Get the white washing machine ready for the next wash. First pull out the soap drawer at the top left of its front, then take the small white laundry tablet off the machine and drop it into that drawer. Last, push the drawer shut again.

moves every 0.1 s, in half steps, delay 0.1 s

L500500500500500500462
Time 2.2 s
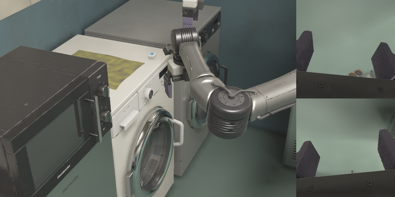C531 R536664672497600498529503596094e614627698 L522676558500600506595498530094e543644477

L504514512509500495500
L511536532521498487500
L514548545529496482500
L515550547532494481500
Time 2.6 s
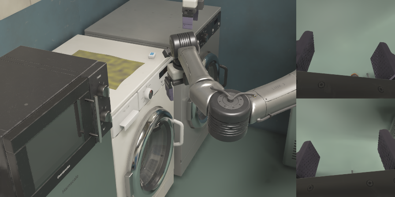C531 R536664672497600498529503596094e614627698 L523681562506599516595489531087e543647477

L513548547530492480500
L512548546530490480500
L512546544530488480500
L512544544530486480500
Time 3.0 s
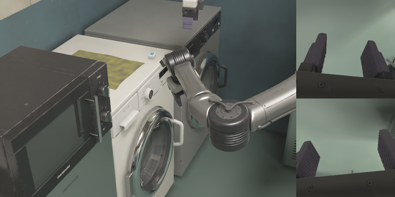C531 R536664672497600498529503596094e614627698 L526691572519591538589468532056e544654478

L512544544529484482500
L511544541527484481500
L511542541527482481500
L509540541527480483500
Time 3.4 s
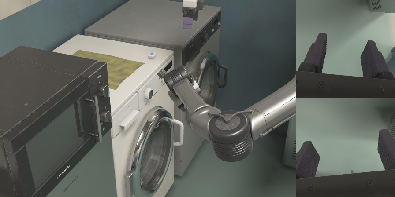C531 R536664672497600498529503596094e614627698 L529701582526577558579449533056e546663478

L508538538525480482500
L508538538525480482500
L508538538525478482500
L507538535524476484500
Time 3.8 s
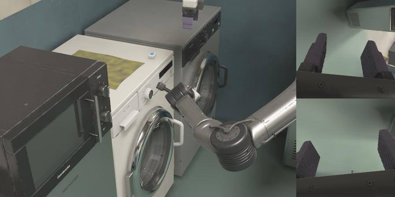C531 R536664672497600498529503596094e614627698 L530709590525561575566432533056e548672479

L507536535522476483500
L506534533522474483500
L504534532519472484500
L504534532519472484500e516538513
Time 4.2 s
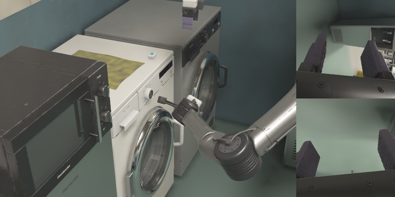C531 R536664672497600498529503596094e614627698 L532717598516544588550419531056e552681481

L504534532519472484500
L503532529518472483500
L504532528517472485500
L502530527515470485500
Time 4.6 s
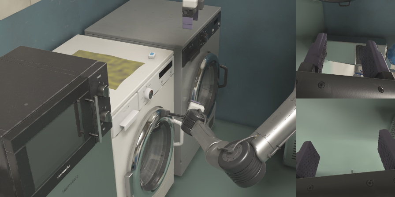C531 R536664672497600498529503596094e614627698 L533724604501531595533410529056e556690484

L502530527515470485500
L500530526514468486500
L501530524512468486500
L499528523511468485500
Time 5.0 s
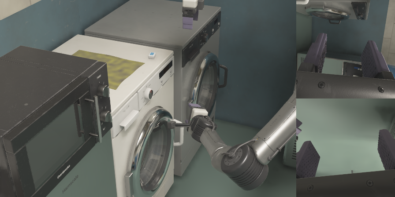C531 R536664672497600498529503596094e614627698 L533731610482521596517404524056e559697489

L500528522509468484500
L501528520509468484500
L501528520508466486500
L501528520506466485500
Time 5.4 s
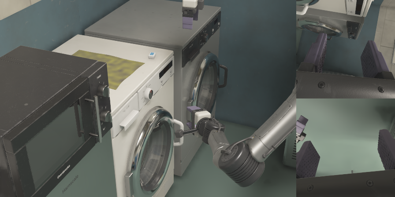C531 R536664672497600498529503596094e614627698 L533737615461518591500402519056e558700495

L501526518505466487500
L499526517503466486500
L502520512503474488500
L502508505
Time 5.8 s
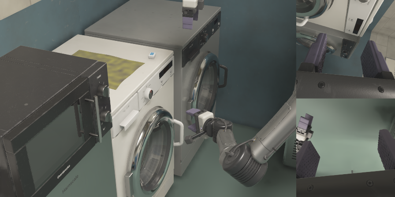C531 R536664672497600498529503596094e614627698 L533743619442520579485402514056e563708503

hold
hold
hold
L499500502
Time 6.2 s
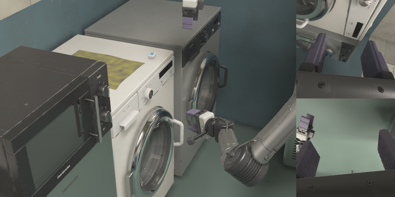C531 R536664672497600498529503596094e614627698 L533743619440520578484402513056e564709505

B501500502
B510500511
B525500526
B540500542
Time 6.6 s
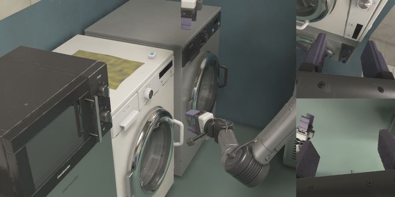C531 R533665670497600498527503596094e612627699 L531744617439521576483402513056e563709504

L486494503 B551499553
B555496556
B550494553
B540494543
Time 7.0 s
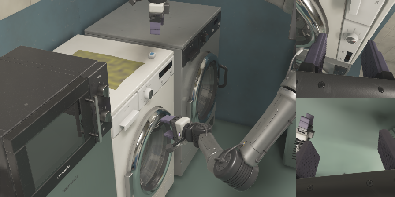C531 R498664659497600498512503599094e576627699 L504743606428520566482402510056e556709500

B526495528
B510498512
hold
hold
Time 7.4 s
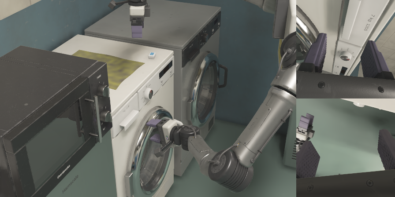C531 R484664653497600498505502600094e554627698 L494743601423520561482402509056e553709498

hold
hold
hold
hold
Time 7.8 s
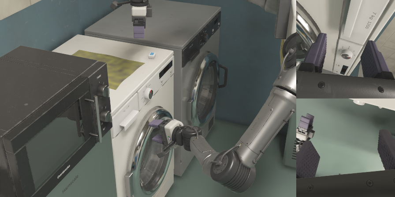C531 R485664653497600498505503600094e555627698 L495743601423520561481402509056e553709498

hold
hold
hold
L482502517504500506494
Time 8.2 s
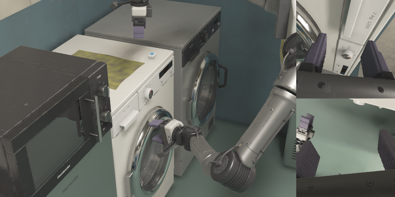C531 R485664653497600497505503600094e555627698 L496743601423520561481402509056e553709498

L463504532505500513500
L448506548508500518500
L440504556511500522500e492520579
L439506555511500522500e484510586
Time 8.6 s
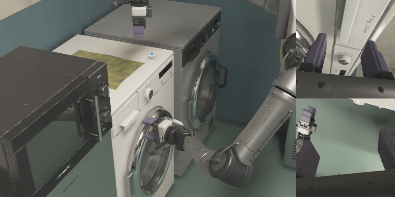C531 R485664653497600498505503600094e555627698 L487744609422509562492400504052e553713507

L439504553509500519493e475500587
L449502544506500511500
L457500536
L469500524
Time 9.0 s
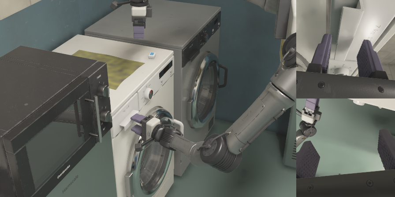C531 R485664653497600498505503600094e555627698 L475745619422496562503400498043e549713524

L479500515
L488500508
hold
hold
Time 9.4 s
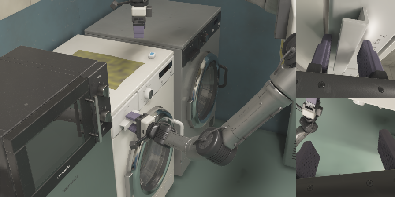C531 R485664653497600498505503600094e555627698 L471745623421496562503400498043e546712531

L503500499500500500460
L500500500500500500460
L500500500500500500460
hold
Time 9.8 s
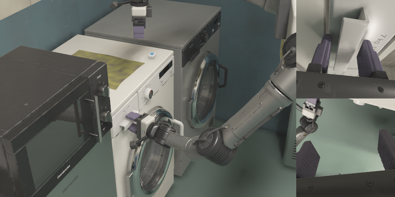C531 R485664653497600497505503600094e555627698 L471745623421496562503400498042e546712531

L500500500500500500462
hold
hold
hold
R501502503500500500476 L501498498
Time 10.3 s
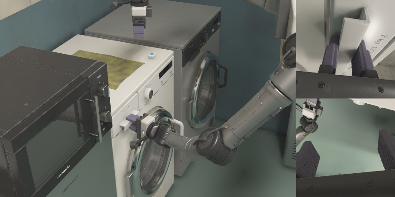C531 R485664653497600498505503600094e555627698 L471745623422497562503400498024e546712531

R505512519501502507500 L509498495
R510524539503504514500 L517498490
R515536558503506519500 L530498484
R521548569504506523500 L546498478
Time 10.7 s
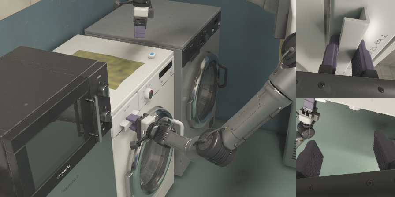C531 R486667659490599499507501600077e558629703 L472745622421497562503400499024e546712530

R524552579505508526500 L552498474
R520548584506508528500 L557498472
R518550583506508528500 L568498465
R520552582504508528500 L579498461501500503500
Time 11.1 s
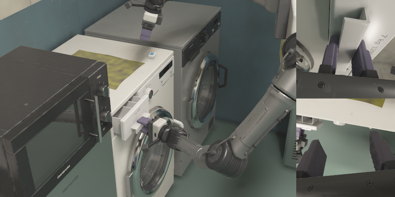C531 R491678676470595504512500599070e571635717 L484745616421498562502400499024e552716520

R522552583504508528500 L576498462e535508445
R522550584506508528500 L567498467e530504452
R520548584506508528500 L557498472
R520546584506508528500 L547498476
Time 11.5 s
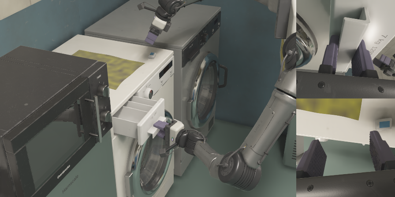C531 R495689695452587510518499598070e587642729 L500745608421498562502400499024e560718508

R520546582506508526500 L535498482
R519544575505508524500e560516522 L522498488
R514534560502506520500 L511498494
R512524546502504516500
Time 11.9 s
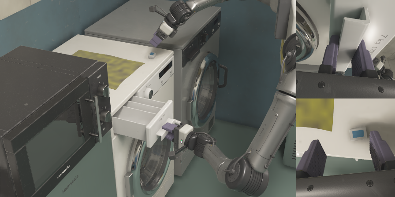C531 R500699711437576516524500597070e601647735 L507745605421497562502400499024e565719503

R507514525
R501506507501502503500
hold
hold
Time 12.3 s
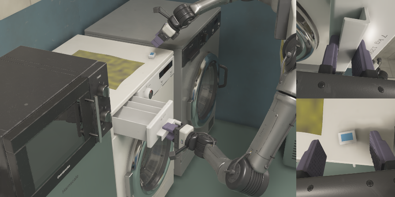C531 R501701716433572518526500597070e606649736 L507745605421497562502400499024e565719502

R488520502500500500487
R476542505
R470558505500498500500
R468562504
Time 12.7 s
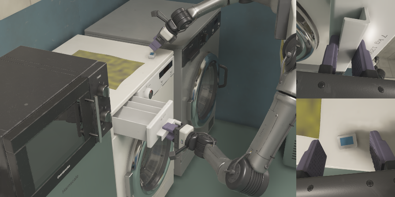C531 R498707717433572518525500597070e604651735 L507745605421497562502400499024e565719502

R472552504500498500500
R480536502
R490518503
hold
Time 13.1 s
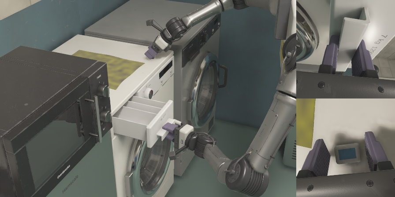C531 R492717717433572517524500597057e598656732 L507745605421497562502400499024e565719502

hold
R500500500500500500480
hold
hold
hold
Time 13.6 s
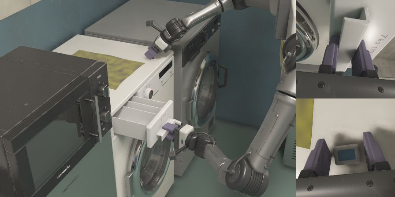C531 R492717718433572517524500597048e597657732 L507745605421497562502400499024e565719502

hold
hold
R501496498
R501476498500500500497e503482503
R503454499
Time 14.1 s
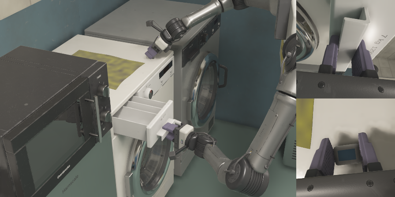C531 R493717717433572517524500597039e597656732 L507745605421497562502400499024e565719502

R504440500
R507442499
R504462500
hold
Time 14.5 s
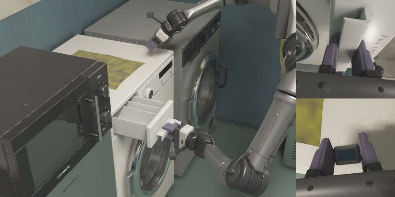C531 R494706717433572517524500597039e600651734 L507745605421497562503400499024e565719503

R498498499
hold
hold
hold
R491500468502488496500
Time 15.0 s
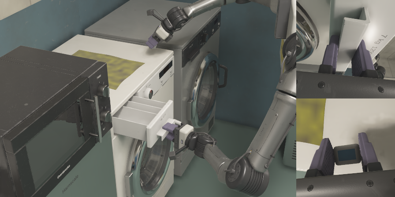C531 R494704717433572517524500597039e600651734 L507745605421497562503400499024e565719503

R482500434503474493500
R475500412504466491500e457494483
R477502408504464491500e452486480
R476502406504464491500
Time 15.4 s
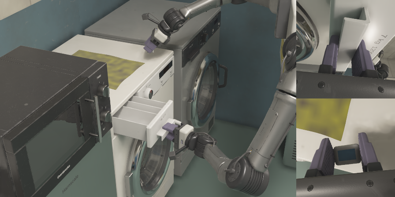C531 R490704703435575506505497600039e595650732 L507745605421497562503400499024e565718503

R478502407505464489500
R477500408505464489500
R477502408504464491500
R477502408504464491500
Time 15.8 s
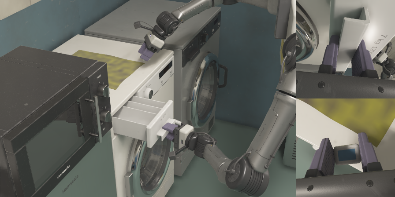C531 R485705683441580492478494597039e583648726 L507745605421497562503400499024e565719503

R477500408506464492500e443488459
R477500408506464492500
R479500409505464489500
R481502408505464489500
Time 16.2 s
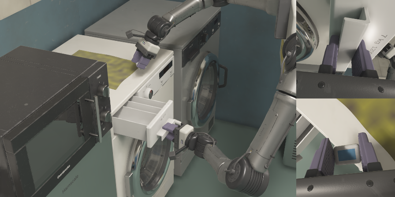C531 R480705663451585480452493587039e571647717 L507745605421497562503400498024e565719503

R483502409504464491500
R487502404504466491500
R492502399504468491500
R498502393504470491500
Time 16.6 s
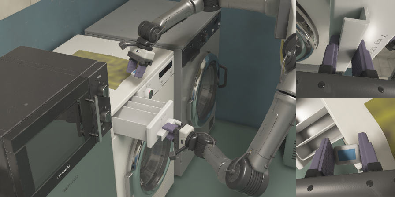C531 R477706642464589471430495572039e559648705 L507745605421497562503400498024e565719503

R505504394503472493500e455498432
R508506391503472493500
R507512393503472493500
R507534403502474494500
